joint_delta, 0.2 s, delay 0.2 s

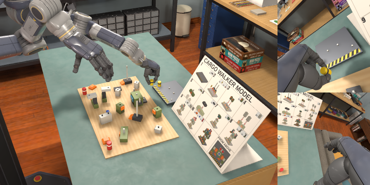R joints -66 83 51 102 -71 -97 -26, 483 -61 411, 0 0 -100, 100 0 0, 96, tips 15 -12 123, 21 106 124, 4 106 125, -13 107 122, -28 104 102. L joints 56 63 -92 73 29 -66 73, 580 399 92, -1 0 -100, -73 -68 1, 4, tips 15 -34 124, 15 -61 125, 7 -45 63, -10 -43 56, -22 -41 51. Torso joints 697. Base. Camera 828 -809 914, -20 78 -59, 97 25 -1

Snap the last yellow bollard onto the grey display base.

R500500499500499499500500 L328518538238598676330496t501486495i502514495m500500500r500501500l500500500 B500500500
